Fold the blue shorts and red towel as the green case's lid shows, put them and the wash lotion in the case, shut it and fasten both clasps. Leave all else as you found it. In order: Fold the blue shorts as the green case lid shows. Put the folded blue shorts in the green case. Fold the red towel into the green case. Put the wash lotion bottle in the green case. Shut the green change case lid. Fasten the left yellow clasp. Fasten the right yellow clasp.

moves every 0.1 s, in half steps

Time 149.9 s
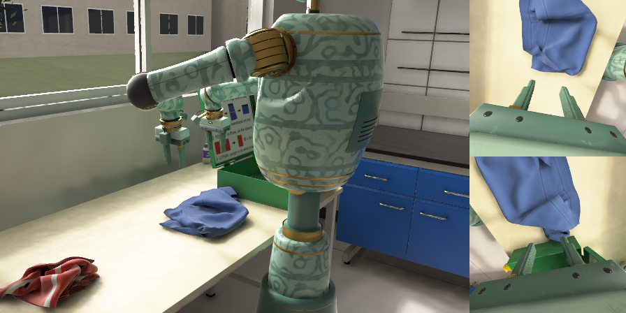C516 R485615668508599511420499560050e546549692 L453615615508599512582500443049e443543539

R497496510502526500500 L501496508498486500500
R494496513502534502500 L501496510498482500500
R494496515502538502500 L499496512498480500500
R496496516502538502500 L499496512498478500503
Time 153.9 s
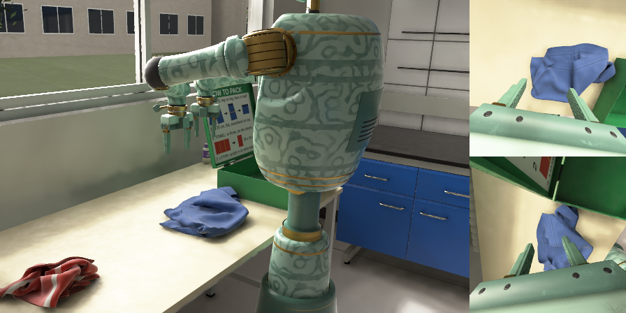C516 R472609699500600500599500486056e543539694 L452609638500600500565500576080e449535568

R502498500500500500500
hold
hold
R500500498
hold
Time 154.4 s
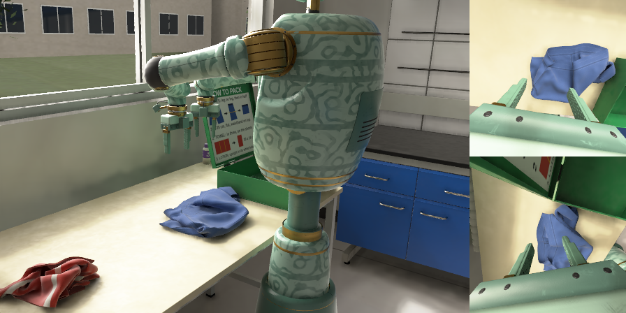C516 R472609699500600500599500486056e543539694 L452609638500600500565500576080e449535569

hold
hold
R500502500 L500502500
R500510500e500512500 L500510500e500512500
R500520498e502528500 L502520500e500526500
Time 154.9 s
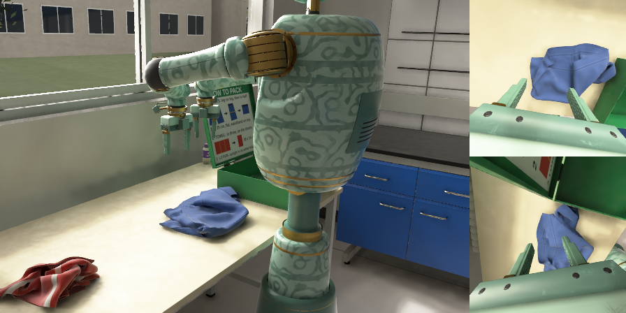C516 R472611699500600500599500487056e543540694 L452611638500600500565500576080e449535569

R502532498e502542502 L502532500e498540498
R502540500e502548502 L500540500e498548498
R500550500e500554500 L500550498e498554500
R500552500e500554500 L500552498e498554500
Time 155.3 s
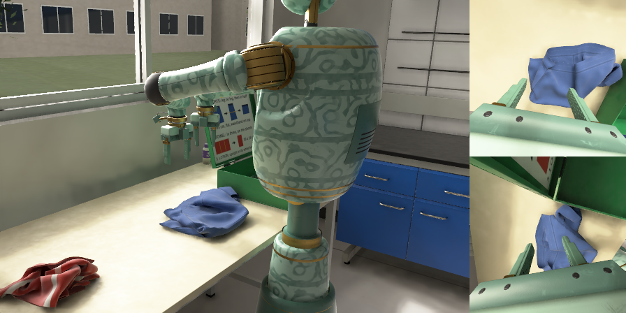C516 R473619699501600500599499487056e543550694 L452619638500600500565500576080e449545568

R500546500e500552502 L500546500e498550500
R500540500e501546504 L500540500e496544500
R502540500e501546504 L502540500e496544500
R502538498e501544504 L502540500e496542500
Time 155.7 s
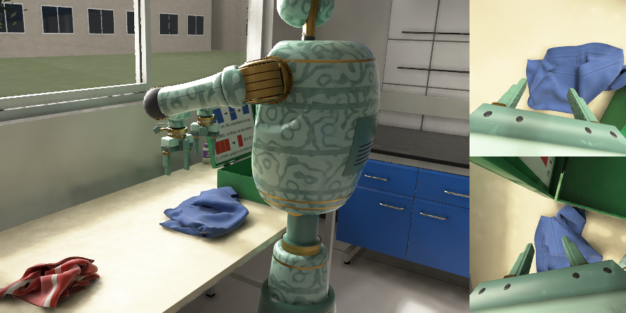C516 R473630700501600500599499486056e544560695 L452630638500600500565500576080e448556568

R500538498e500542504 L500538500e496540501
R500540500e500544504 L500538498e494542499
R500540500e499544506 L500538498e494542499
R500538498e499542506 L502538500e494540501
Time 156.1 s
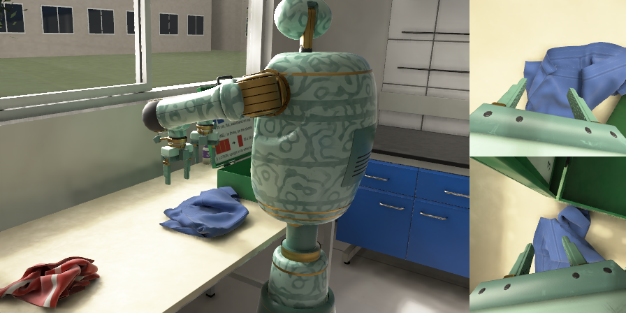C516 R472638699501600500599499487056e544570696 L452638638500600500565500576080e447565568

R500538498e499542506 L502538500e494540501
R502540500e499544506 L502540498e494544501
R502536500e501542508 L500538498e492542501
R500538500e501544508 L500538500e492542501
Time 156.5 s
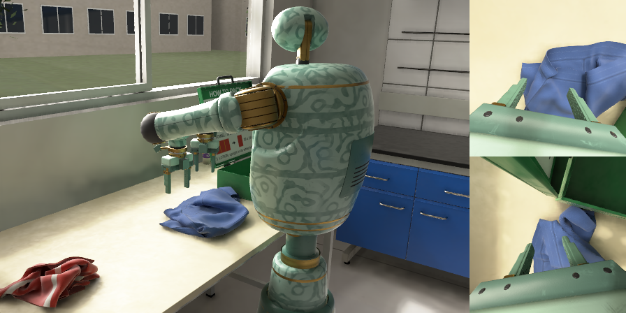C516 R472647699500600500599500487056e544579697 L452647638500600500565500576080e445573568

R500540500e499546508 L500540500e492544501
R500540498e499546508 L500542498e492544501
R500538498e501544508 L500540498e492542501
R502536500e501542508 L500536500e492540501
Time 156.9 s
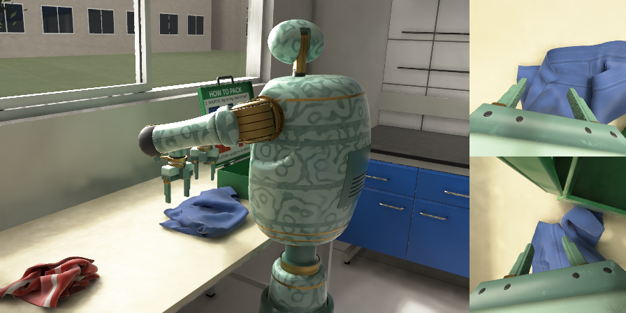C516 R472656699500600500599500487056e544588699 L452656638500600500565500576080e444583568

R502530500e501538510 L502530500e490536501
R500520500e501532512 L502520500e488528501
hold
hold
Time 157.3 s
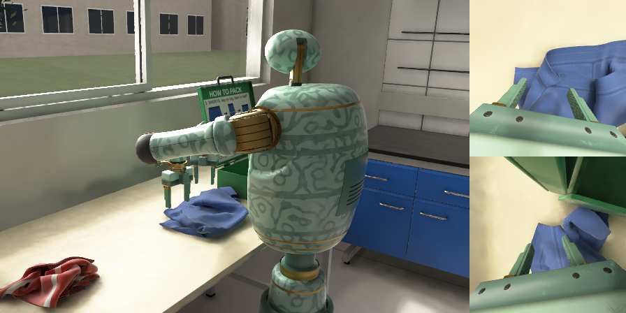C516 R472659700500600500599500486056e544595701 L452659638500600500565500576080e441588568

R502498498
hold
hold
hold
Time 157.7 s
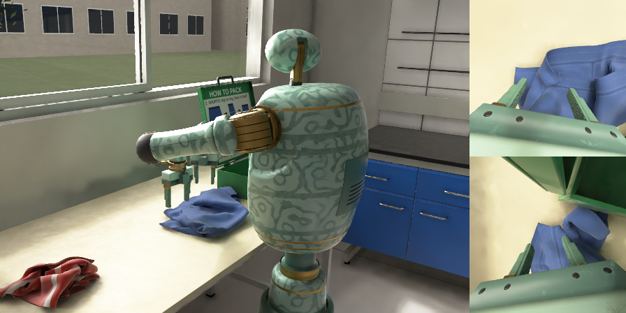C516 R472659700500600500599500486056e544595701 L452659638500600500565500576080e442588568

L500504498
L502508498
L502510500
L502510500
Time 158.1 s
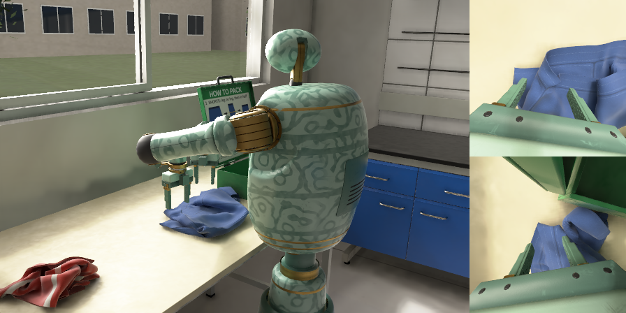C516 R472659699500600500599500486056e544595701 L452660638500600500565500576080e442589569

L502510500
L502512500
L500512500
L500510500
